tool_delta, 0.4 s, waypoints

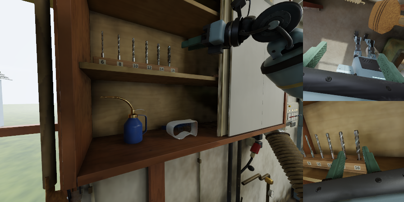R 139 -191 388, -66 -12 74, 75 -10 65, 38. L -351 57 93, 0 100 0, 92 0 39, 110. Camera 1488, 0 4 100, 100 0 0

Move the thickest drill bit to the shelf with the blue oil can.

R503516524491491511500 L501500500
